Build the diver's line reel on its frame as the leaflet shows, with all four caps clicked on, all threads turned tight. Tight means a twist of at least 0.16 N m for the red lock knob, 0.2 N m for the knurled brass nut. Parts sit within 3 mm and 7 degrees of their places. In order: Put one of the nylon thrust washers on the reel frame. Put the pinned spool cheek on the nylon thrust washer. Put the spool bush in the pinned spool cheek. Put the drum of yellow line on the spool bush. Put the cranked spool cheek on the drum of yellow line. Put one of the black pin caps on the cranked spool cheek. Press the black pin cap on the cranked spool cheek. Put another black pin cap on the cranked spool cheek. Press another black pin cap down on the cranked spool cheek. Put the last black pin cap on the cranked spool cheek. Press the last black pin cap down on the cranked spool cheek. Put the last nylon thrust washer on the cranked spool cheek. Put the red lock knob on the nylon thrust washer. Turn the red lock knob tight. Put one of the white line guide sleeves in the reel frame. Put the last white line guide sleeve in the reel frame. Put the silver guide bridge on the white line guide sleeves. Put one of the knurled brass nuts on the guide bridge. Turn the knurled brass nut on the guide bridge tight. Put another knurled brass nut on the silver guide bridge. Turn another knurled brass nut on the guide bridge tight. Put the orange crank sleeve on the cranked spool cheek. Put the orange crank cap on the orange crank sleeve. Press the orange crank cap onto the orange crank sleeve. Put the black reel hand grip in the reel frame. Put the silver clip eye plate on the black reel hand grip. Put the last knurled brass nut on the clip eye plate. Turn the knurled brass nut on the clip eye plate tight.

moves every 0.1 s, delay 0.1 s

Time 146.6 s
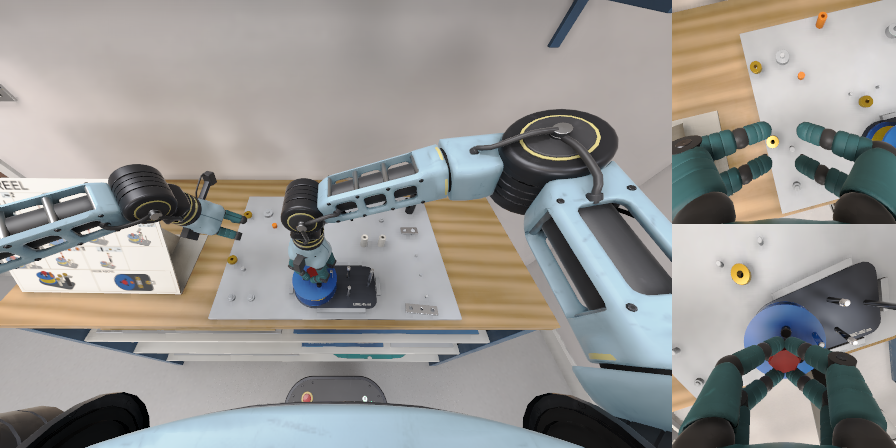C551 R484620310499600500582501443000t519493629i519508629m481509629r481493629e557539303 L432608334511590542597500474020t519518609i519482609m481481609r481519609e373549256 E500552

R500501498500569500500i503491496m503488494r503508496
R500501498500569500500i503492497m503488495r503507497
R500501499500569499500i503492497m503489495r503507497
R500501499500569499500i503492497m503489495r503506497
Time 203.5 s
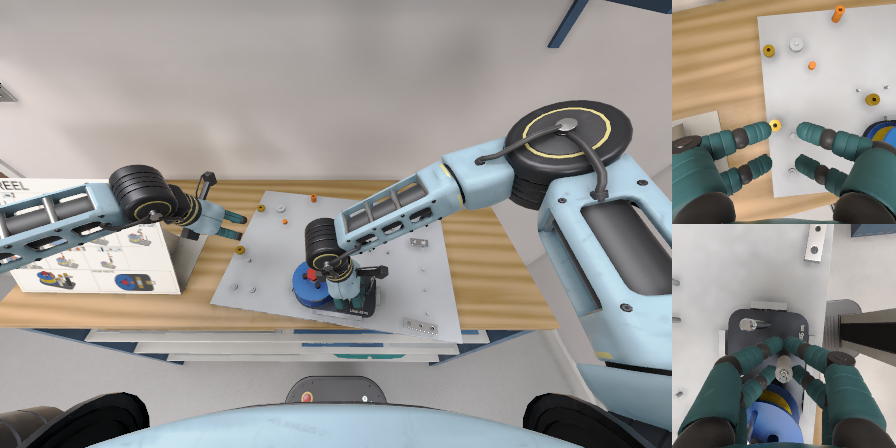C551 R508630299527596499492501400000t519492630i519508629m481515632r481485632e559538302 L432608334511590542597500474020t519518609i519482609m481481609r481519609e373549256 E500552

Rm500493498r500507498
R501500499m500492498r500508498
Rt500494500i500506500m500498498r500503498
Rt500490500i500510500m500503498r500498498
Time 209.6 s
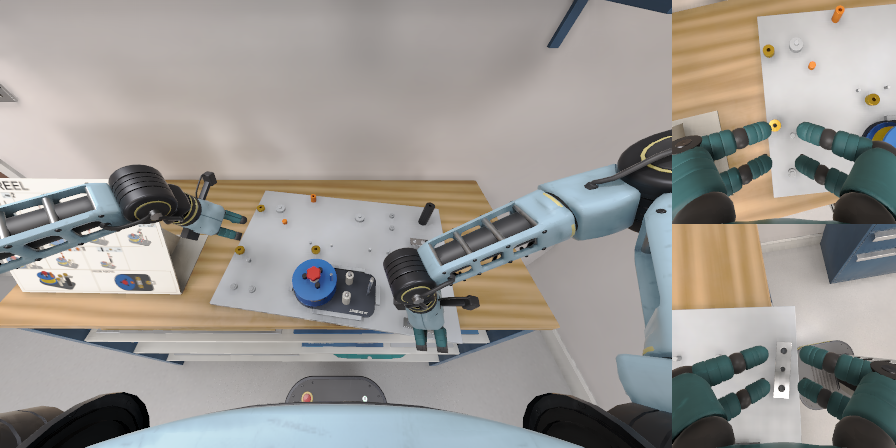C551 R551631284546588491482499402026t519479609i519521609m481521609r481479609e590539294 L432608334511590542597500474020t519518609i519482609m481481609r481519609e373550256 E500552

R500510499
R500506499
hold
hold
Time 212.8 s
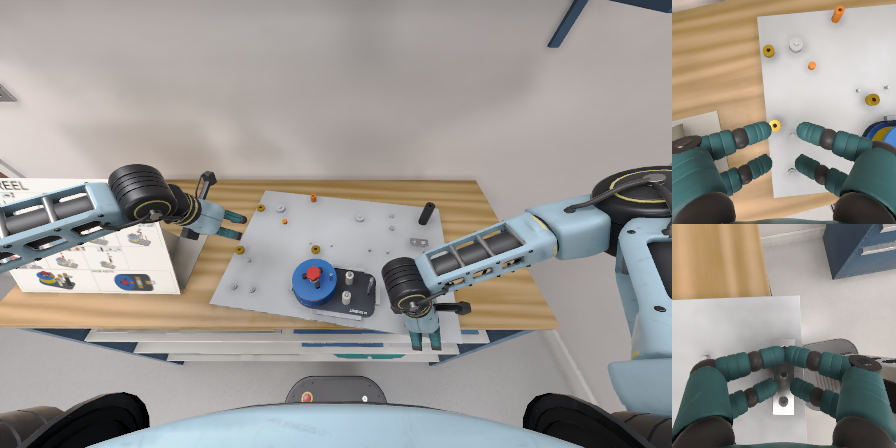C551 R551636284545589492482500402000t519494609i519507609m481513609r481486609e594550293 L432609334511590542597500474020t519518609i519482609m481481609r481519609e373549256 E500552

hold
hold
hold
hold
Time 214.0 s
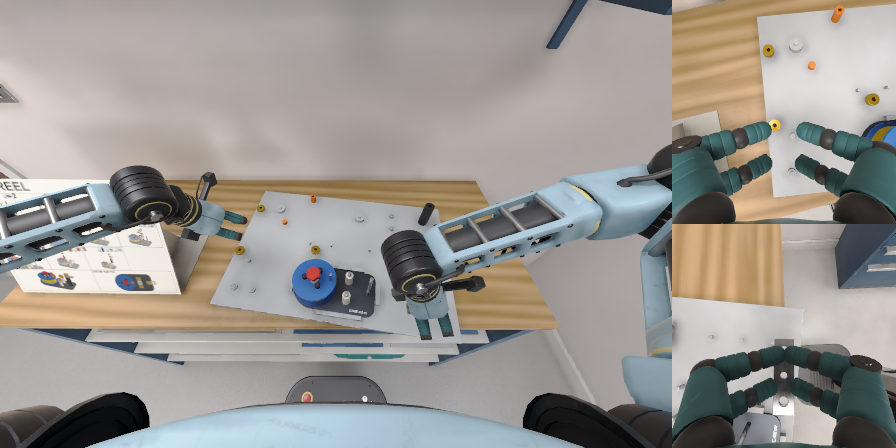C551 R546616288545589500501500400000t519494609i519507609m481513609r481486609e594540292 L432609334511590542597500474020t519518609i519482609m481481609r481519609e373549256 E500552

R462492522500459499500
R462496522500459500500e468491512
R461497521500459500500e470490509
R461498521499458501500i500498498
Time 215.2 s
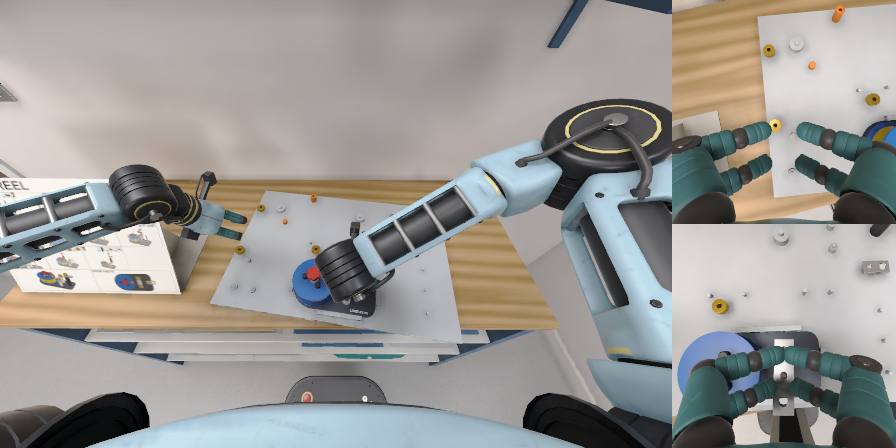C551 R506620310510589544599497483000t519494609i519507609m481513609r481486609e568537301 L432608334511590542597500474020t519518609i519482609m481481609r481519609e374549256 E500552

hold
hold
R501500499500500501500
hold
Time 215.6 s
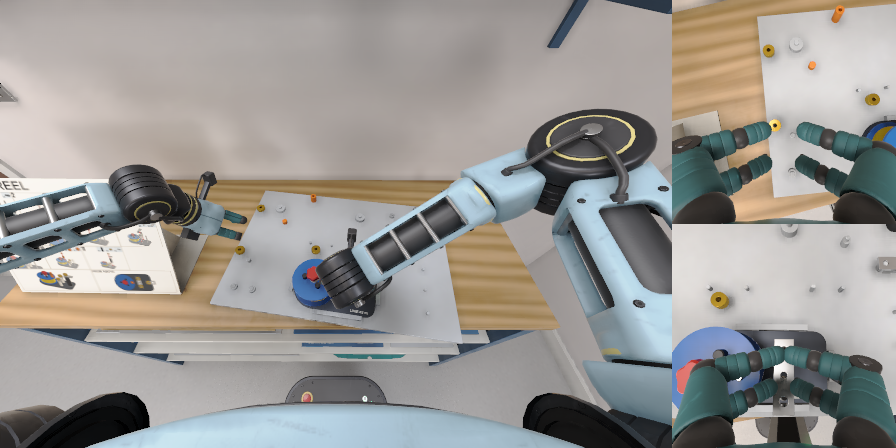C551 R506624310509589545599497486000t519494609i519507609m481513609r481486609e566539302 L432608334511590542597500474020t519518609i519482609m481481609r481519609e373549256 E500552

hold
R502499499502500500500
R502500498503500500500
R502502498
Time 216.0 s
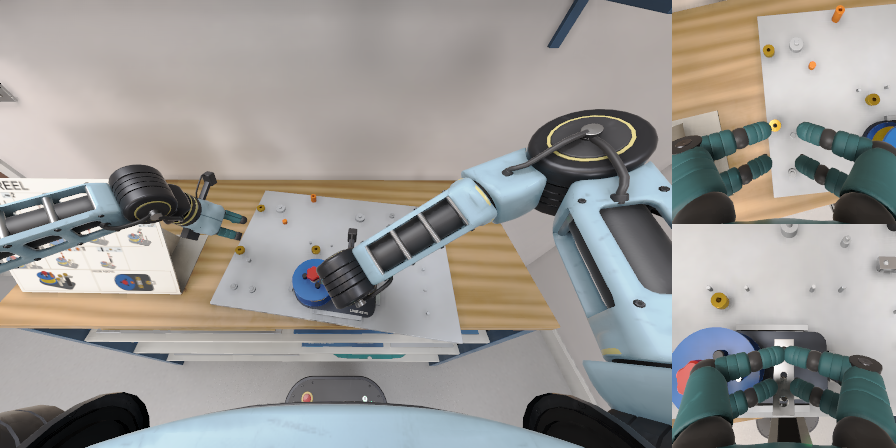C551 R506624310509588546599498486000t519494609i519507609m481513609r481486609e566539302 L432608334511590542597500474020t519518609i519482609m481481609r481519609e373549256 E500552

R501504498
R501505499
R501506499
R501506499i500499499
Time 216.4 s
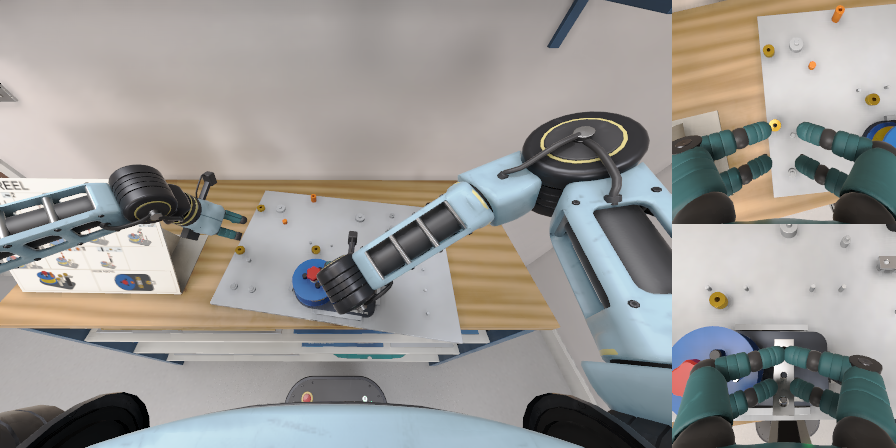C551 R506626310509588547599498486000t519494609i519507609m481513609r481486609e566541302 L432608334511590542597500474020t519518609i519482609m481481609r481519609e373549256 E500552

R501506499
R501505499
R501505499
Ri500498499
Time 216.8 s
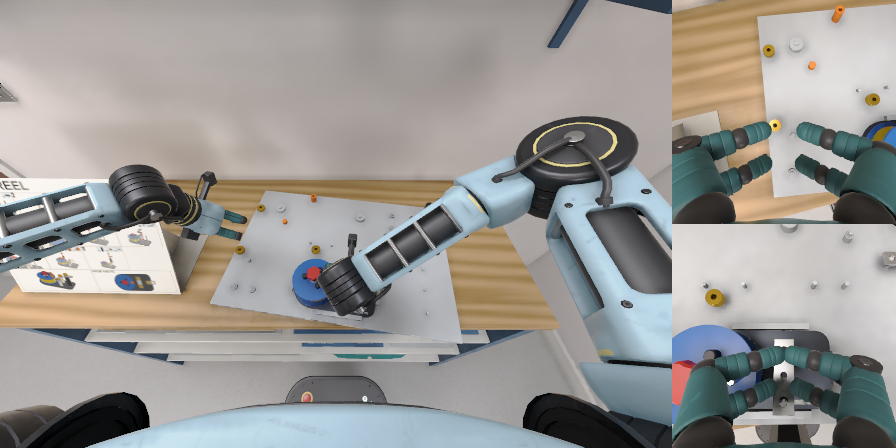C551 R506628310509588547599498486000t519494609i519507609m481513609r481486609e565542303 L432608334511590542597500474020t519518609i519482609m481481609r481519609e373549256 E500552

hold
R501500499
hold
hold
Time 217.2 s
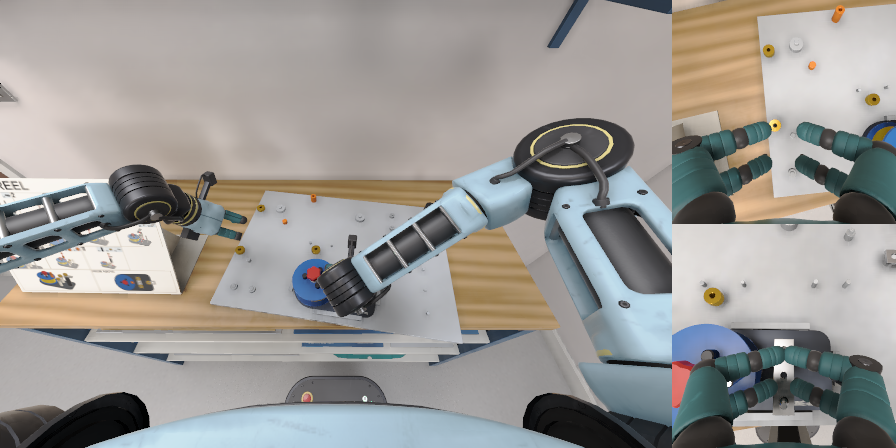C551 R506628310509588547599498486000t519494609i519507609m481513609r481486609e565542303 L432608334511590542597500474020t519518609i519482609m481481609r481519609e373549256 E500552

Rt500500499i500499499
Rt500495500i500504500m500500499r500500499
Rt500490500i500508500m500503499r500498499
Rt500490501i500510501m500504500r500497500
Ri500509500m500504500r500497500
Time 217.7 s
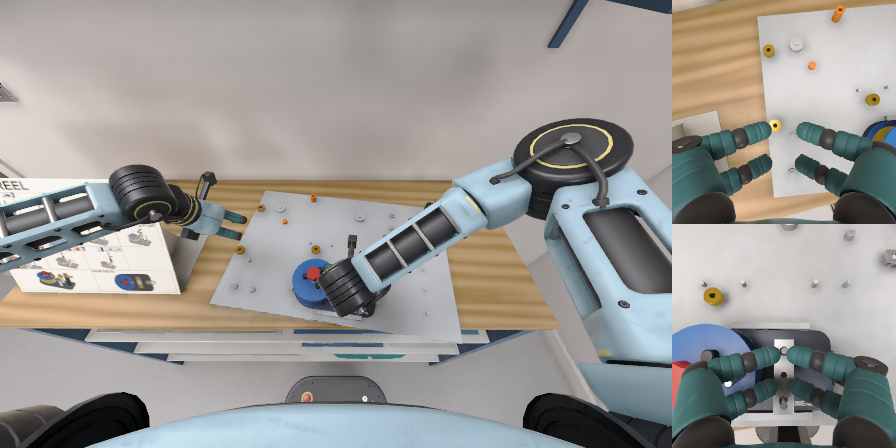C551 R506628310509588547599498486011t519486609i519513609m481515609r481485609e565542303 L432608334511590542597500474020t519518609i519482609m481481609r481519609e373549256 E500552

Ri500507500
Ri500502500
Rt500499500
R501494499
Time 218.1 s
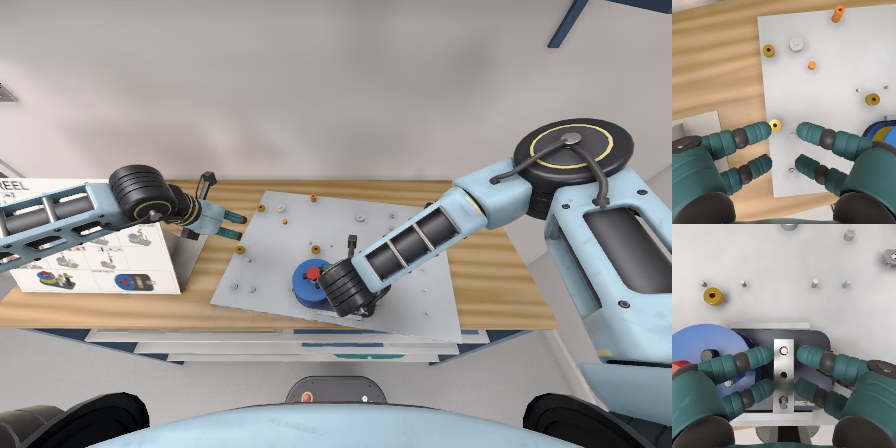C551 R506628310509588547599498486019t519483609i519519609m481518609r481483609e565542303 L432608334511590542597500474020t519518609i519482609m481481609r481519609e373549256 E500552

R501484499i500499500e502488498
R501470499
R501457499
R501455499
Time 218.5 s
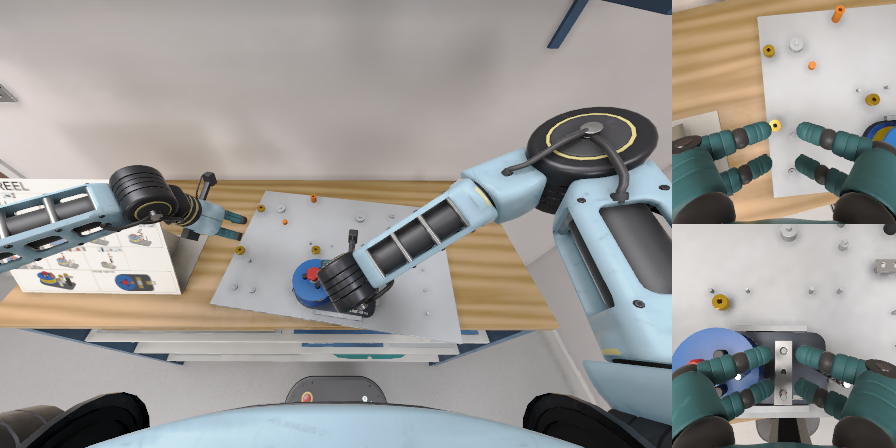C551 R506620310508588547599498486019t519482609i519518609m481518609r481483609e567537301 L432609334511590542597500474020t519518609i519482609m481481609r481519609e373549256 E500552

R502461499
R501474499
R501486499
hold
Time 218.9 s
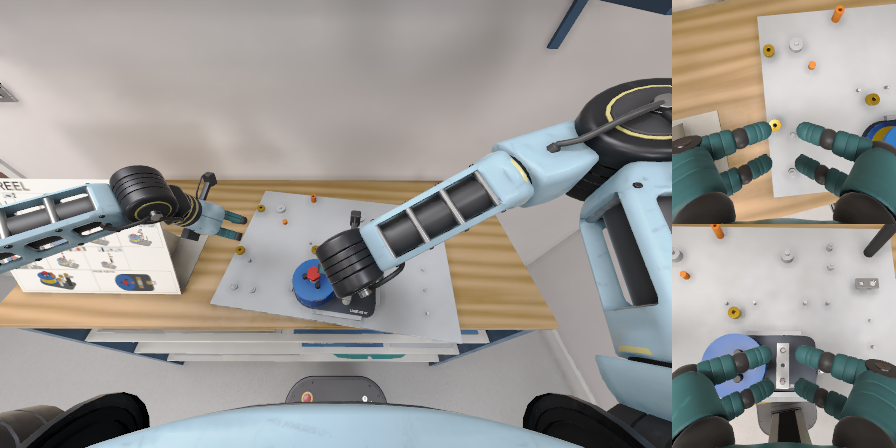C551 R506609310508588547599498486019t519482609i519518609m481518609r481483609e570532300 L432609334511590542597500474020t519518609i519482609m481481609r481519609e373549256 E500552

hold
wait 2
Rt500495507i500505507m500505507r500494507
Rt500481518i500520519m500520519r500480519
Rt500465521i500537522m500537522r500462522
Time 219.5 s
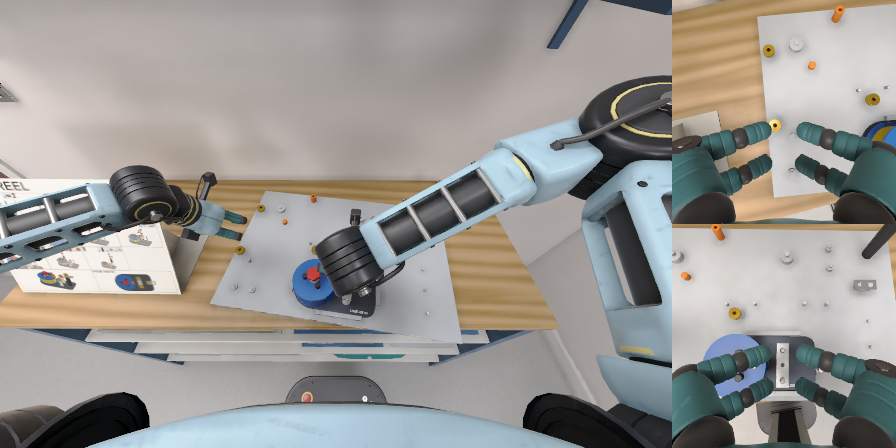C551 R506609310509588547599498486031t519476618i519523616m481523616r481477616e570531299 L432609334511590542597500474020t519518609i519482609m481481609r481519609e373549256 E500552

Rt500460514i500539516m500539516r500461516
Rt500473505i500532505m500532505r500468505
Rt500485500
Rr500492499
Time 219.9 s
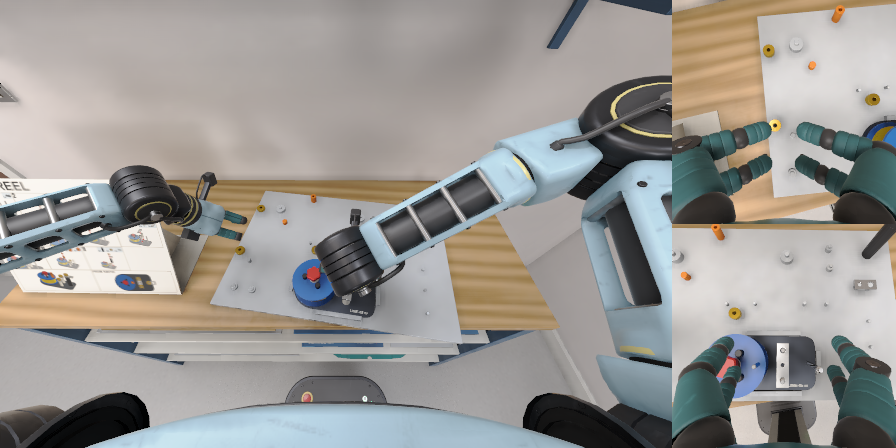C551 R506609310509588547599498486107t519438632i519561632m481561632r481439632e570531299 L432609334511590542597500474020t519518609i519482609m481481609r481519609e373549256 E500552

hold
R500500500t500505500i500494500m500494500r500506500
R498501503501500500500t500512500i500488500m500488500r500512500
R495503507i500488500m500488500r500512500
R493504510501499500500t500510500i500489500m500489500r500511500
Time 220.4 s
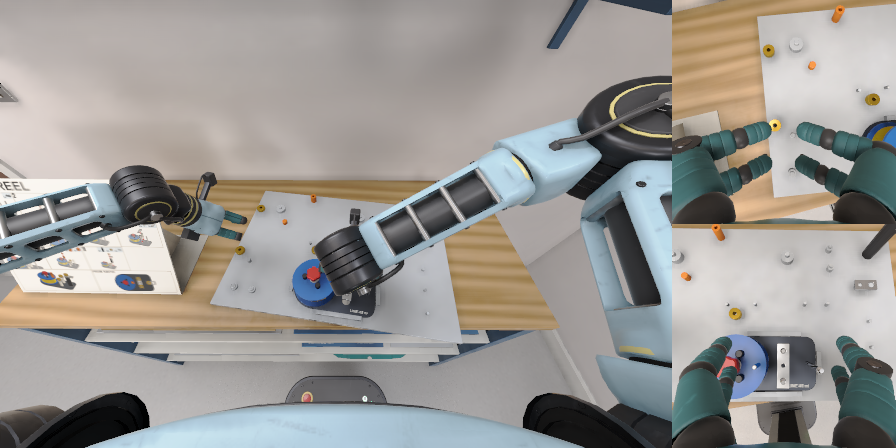C551 R506609311509588547599498486099t519443632i519558631m481558631r481442631e569531300 L432609334511590542597500474020t519518609i519482609m481481609r481519609e373549256 E500552

R492505511t500510500i500489500m500489500r500511500
R491505512502499501500t500510500i500489500m500489500r500511500
R491506512t500510500i500489500m500489500r500511500
R490505512502499501500t500510500i500489500m500489500r500511500
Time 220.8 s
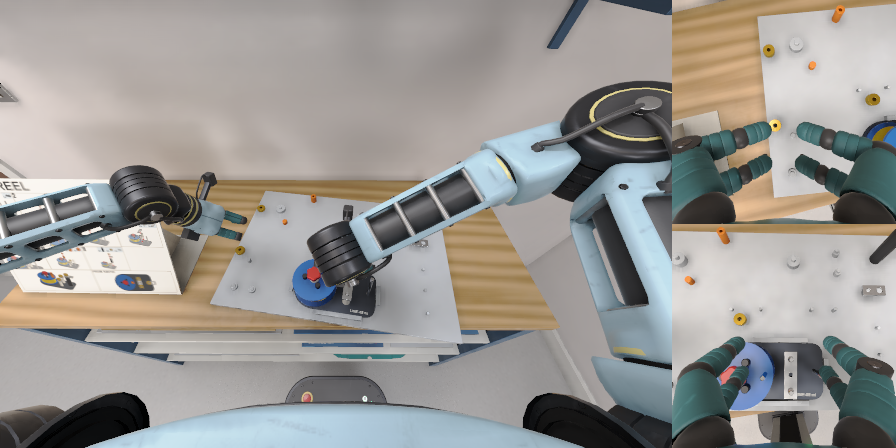C551 R503611314508587548599498486077t519453632i519547631m481547631r481453631e568533300 L432609334511590542597500474020t519518609i519482609m481481609r481519609e373549256 E500552

R491505513t500510500i500489500m500489500r500511500
R491505513502499500500t500511500i500489500m500489500r500511500
R491506513t500511500i500488500m500488500r500512500
R490506512502499501500t500503499i500496499m500496499r500504499
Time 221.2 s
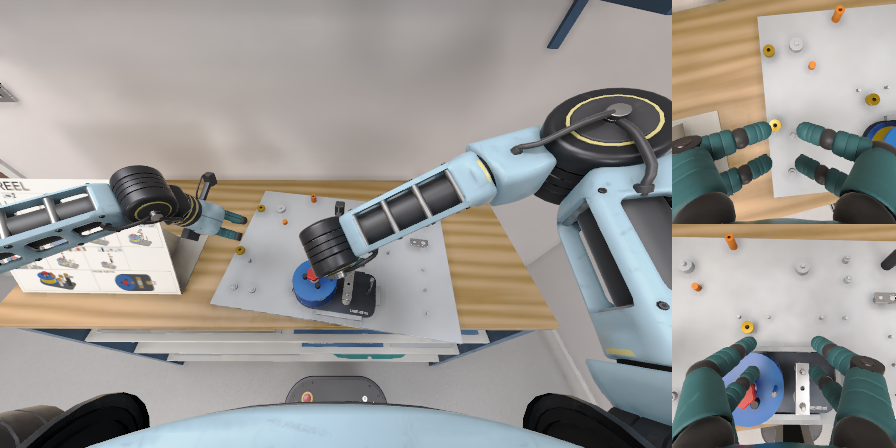C551 R499613320508586550599498487050t519467632i519533631m481533631r481467632e563535301 L432609334511590542597500474020t519518609i519482609m481481609r481519609e373549256 E500552

R490505512502499501500t500507498i500490498m500490498r500510498
R490505513502499501500t500503499i500497499m500497499r500503499
R491505513t500506499i500493499m500493499r500507499
R491506513502499501500t500500501i500499500m500499500r500501500
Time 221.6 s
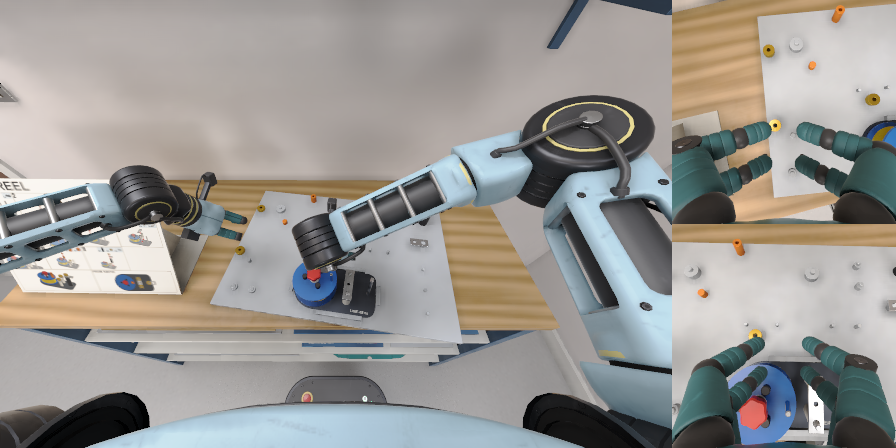C551 R495615324507585551599499488036t519474630i519526630m481525630r481474630e561536302 L432609334511590542597500474020t519518609i519482609m481481609r481519609e373549256 E500552

R491506512t500504500i500494499m500494499r500506499
R491506512t500499501i500502501m500502501r500498501
R490506512502499500500r500498501
R491507512
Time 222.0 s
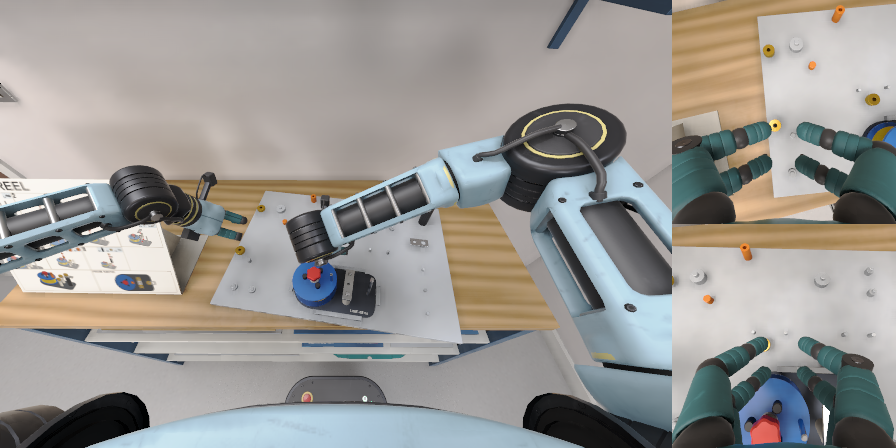C551 R491618330506585553599500489031t519476631i519523630m481523630r481477630e557539303 L432609334511590542597500474020t519518609i519482609m481481609r481519609e373549256 E500552

R491507512502499501500
R492508512
R492508511502499501500
R492509510
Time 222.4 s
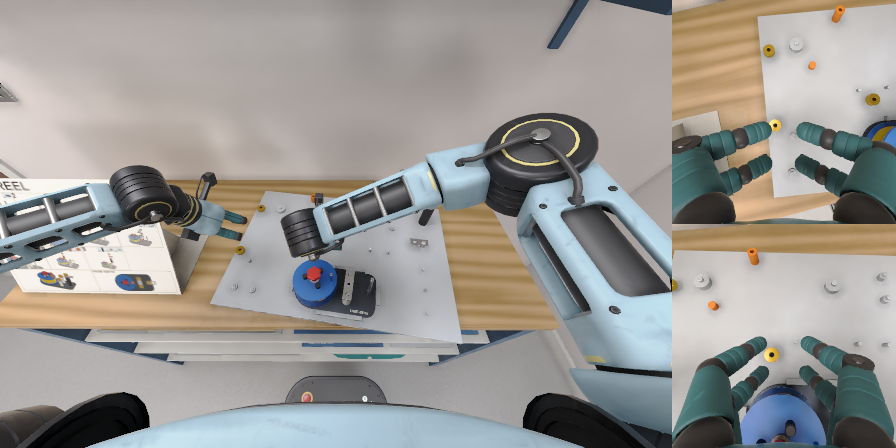C551 R488621335506584554599500489034t519475631i519525631m481525631r481475631e553542303 L432609334511590542597500474020t519518609i519482609m481481609r481519609e374549256 E500552

R493509509
R494510507501499501500
R495510506
R497510505
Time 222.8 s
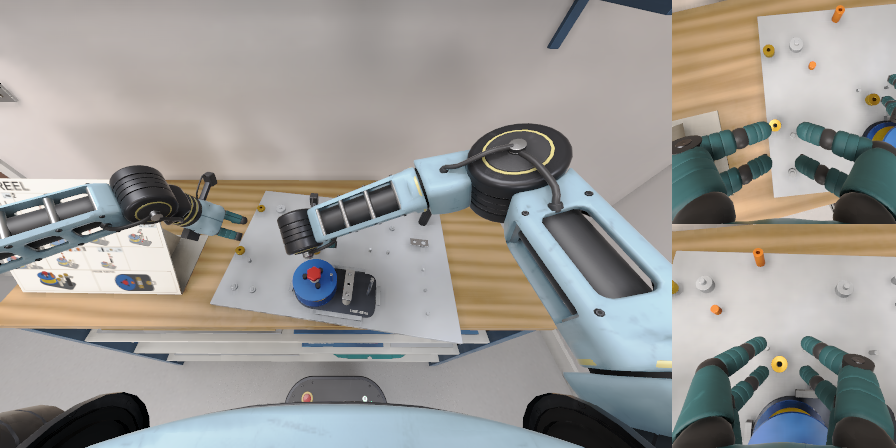C551 R485624338505583555600501490034t519475631i519525631m481525631r481475631e551545303 L432609334511590542597500474020t519518609i519482609m481481609r481519609e374549256 E500552

R498510503501500500500
R499509501
R500508500
R501505499
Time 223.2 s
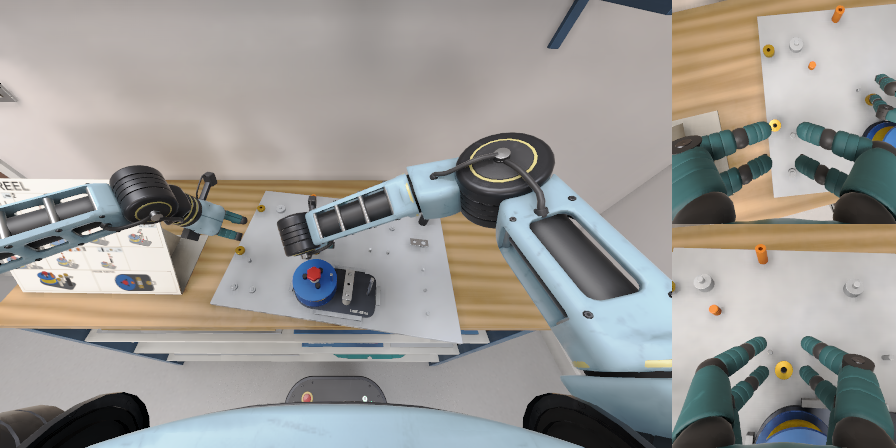C551 R484628340505583556600501490034t519475631i519525631m481525631r481475631e549547303 L432609334511590542597500474020t519518609i519482609m481481609r481519609e374549256 E500552

R501502499
hold
hold
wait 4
R501506499
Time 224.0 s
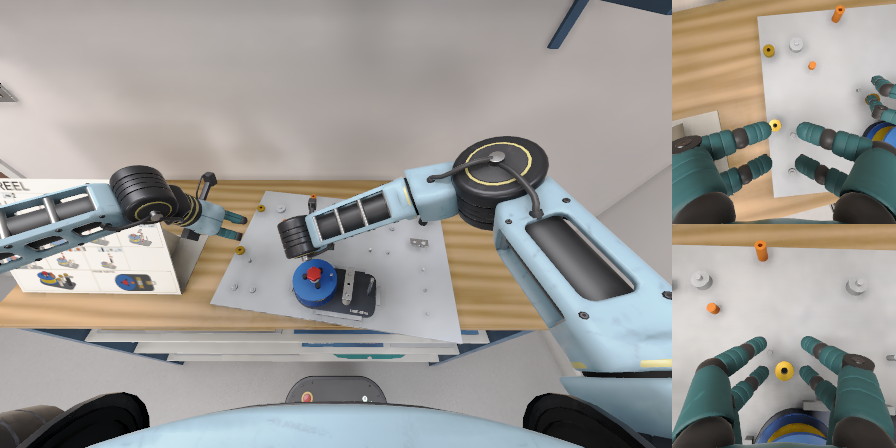C551 R484629340505583556600501490034t519475631i519525631m481525631r481475631e549548303 L432609334511590542597500474020t519518609i519482609m481481609r481519609e374549256 E500552

R500514499500499500500e494507500
R500518499e493508499 Le500502501
R501516499
R501510498
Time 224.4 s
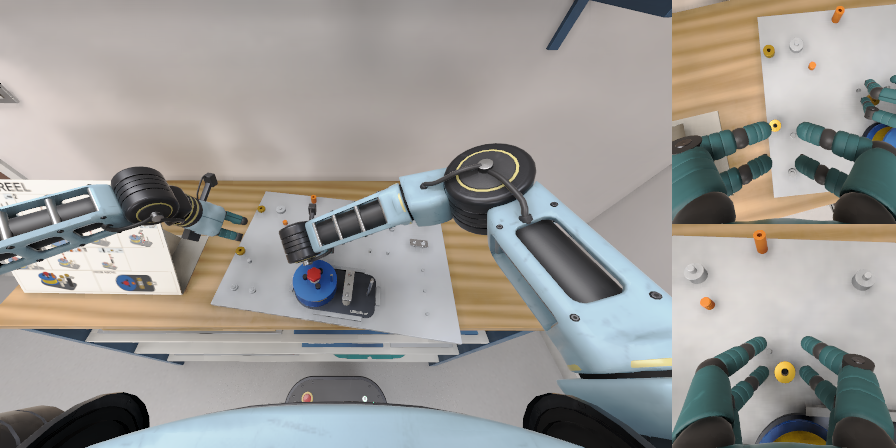C551 R483634340505583556600500491034t519475631i519525631m481525631r481475631e547550303 L432609334511590542597500474020t519518609i519482609m481481609r481519609e374549256 E500551

hold
hold
Rt500506500i500495500m500495500r500505500
hold
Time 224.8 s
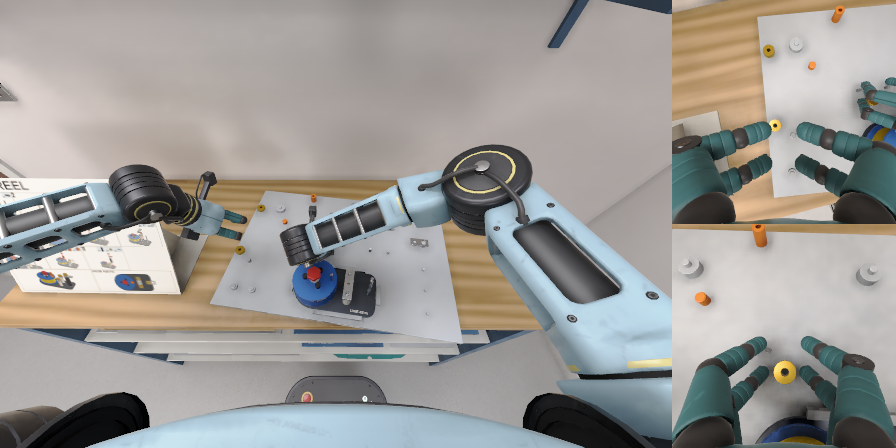C551 R483635340504583556600501491034t519475631i519525631m481525631r481475631e547550303 L432608334511590542597500474020t519518609i519482609m481481609r481519609e374549256 E500552

Rt500506500i500495500m500495500r500505500
Rt500506500i500495500m500495500r500505500
Rt500506500i500495500m500495500r500505500
Rt500506500i500495500m500498500r500505500
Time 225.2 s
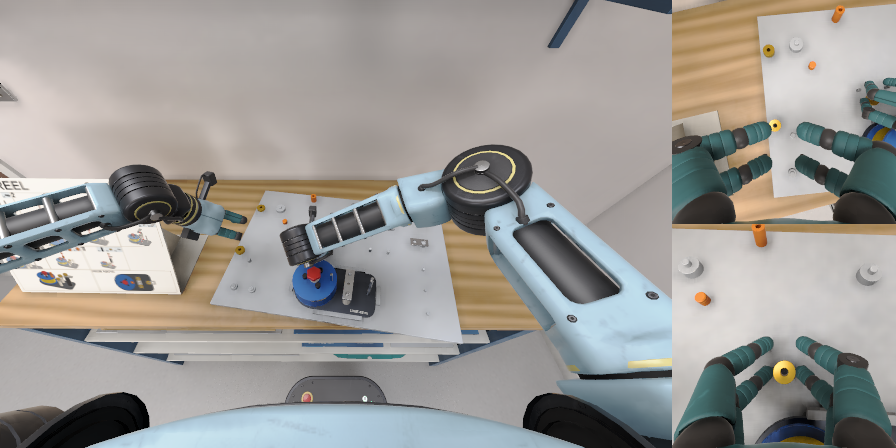C551 R483635340504583556600501491020t519483631i519519631m481520631r481480631e547550303 L432608334511590542597500474020t519518609i519482609m481481609r481519609e374549256 E500552

Rt500506500i500495500m500500499r500500499
Rt500506500i500495500r500500499
Rt500506500i500495500
Rt500506500i500495500
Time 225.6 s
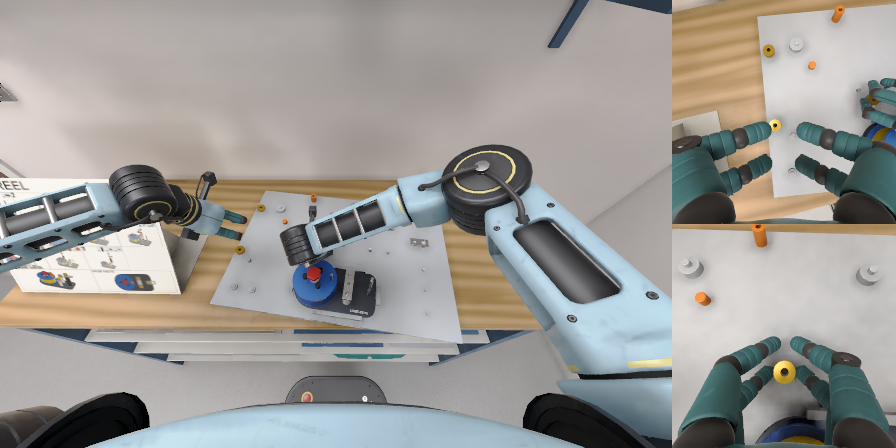C551 R483635340504583556600501491005t519491631i519513631m481520631r481480631e547550303 L432608334511590542597500474020t519518609i519482609m481481609r481519609e374549256 E500552

Rt500505500i500495500m500501500
Ri500495500r500500501
Ri500495500r500499500
Rt500502499i500498499m500499500r500501500
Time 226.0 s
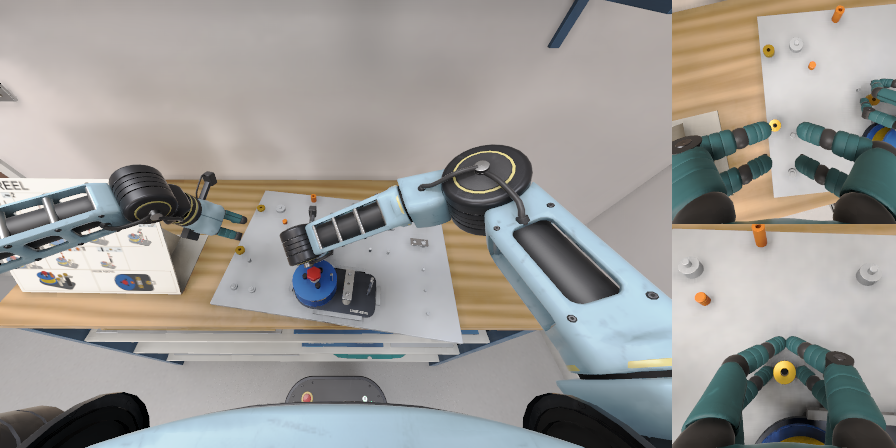C551 R483635340504583556600501491000t519495632i519509632m481521631r481480631e547550303 L432608334511590542597500474020t519518609i519482609m481481609r481519609e374549256 E500552

R501498499t500505498i500494497m500494499r500507498
R501493499t500501499i500496499m500496500r500505500
R501486499t500502499i500498499m500500501r500501500
R501481499t500504498i500494498m500496499r500504499
R501479499
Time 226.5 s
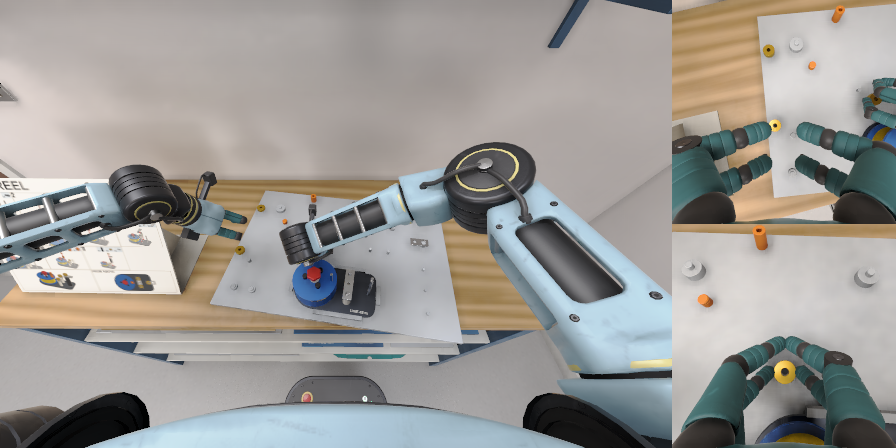C551 R483633339504583556600501491000t519495631i519508631m481521631r481482631e547549303 L432608334511590542597500474020t519518609i519482609m481481609r481519609e374549256 E500552

R501485499t500505498m500495498r500505498
hold
R501497500
hold
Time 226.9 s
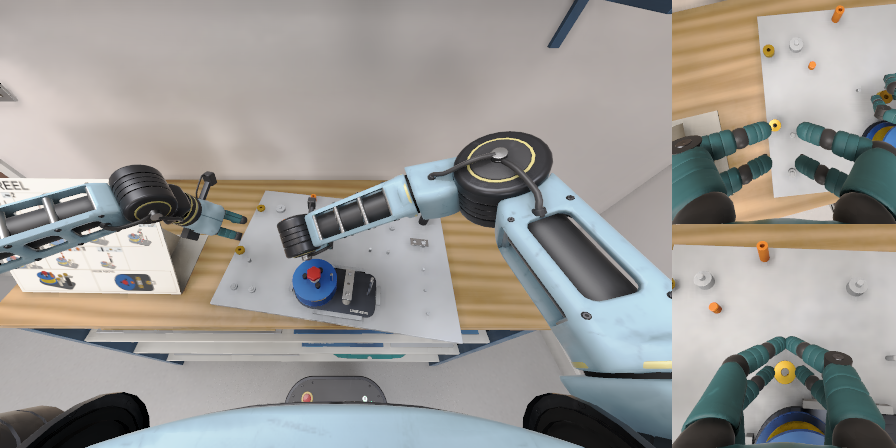C551 R483628339504583556600501491000t519496631i519508631m481520631r481482631e549546303 L432608334511590542597500474020t519518609i519482609m481481609r481519609e373549256 E500552

Rt500504499
hold
R502498498500501500500t500503499i500495498
R507492493500504500500t500503498
R515484485500508500500
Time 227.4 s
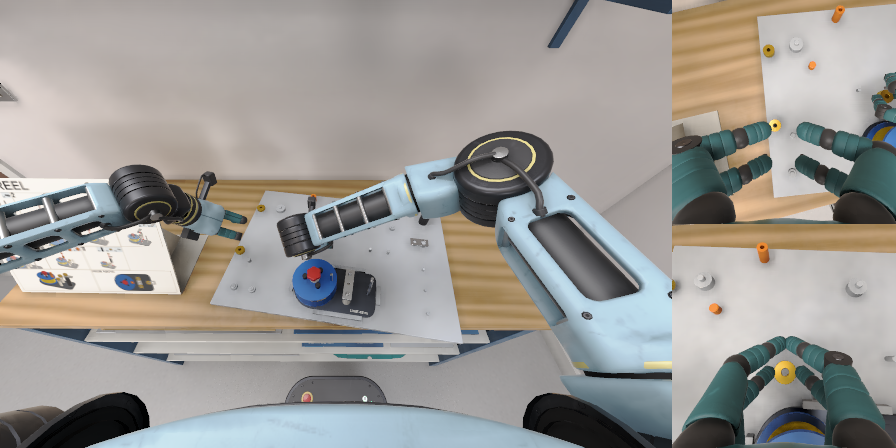C551 R484627339505583556600501491000t519496632i519508631m481520631r481482631e549546303 L432608334511590542597500474020t519518609i519482609m481481609r481519609e374549256 E500552

R528479471500516500500
R541478459501524499500
R549480451501530499500
R549484451500530499500i500496498
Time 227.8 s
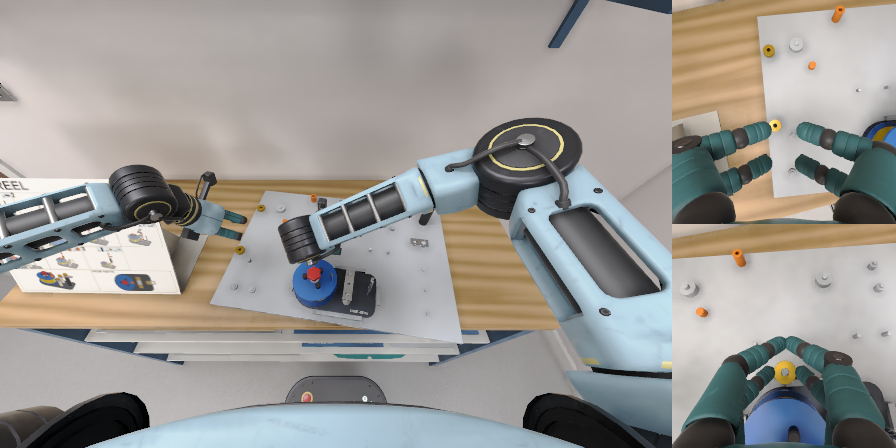C551 R494620329516582554596501470000t519496631i519508631m481520631r481482631e555540303 L432608334512590542597500474020t519518609i519482609m481481609r481519609e373549256 E500552

R540494460500525498500t500503499
R528502472499517498500
R515505485499510498500
R507503493t500502498i500496498
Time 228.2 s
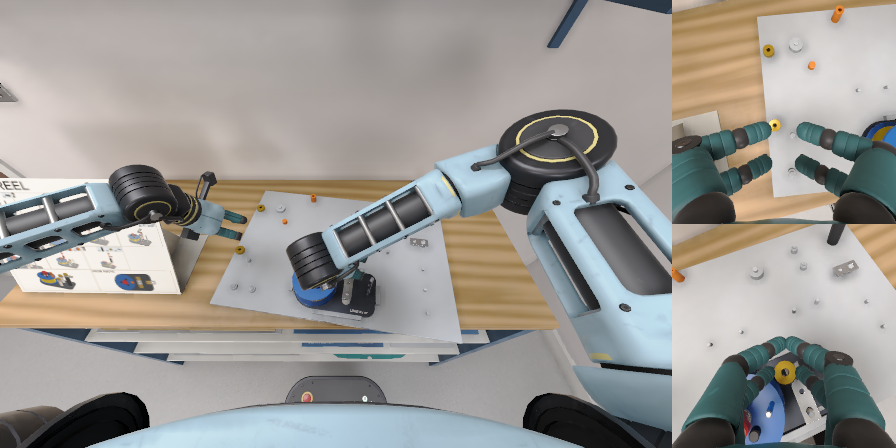C551 R507618316531582548584501446000t519496631i519508631m481520631r481482631e558541303 L432608334511590542597500474020t519518609i519482609m481481609r481519609e373549256 E500552

hold
hold
hold
R501500499
hold
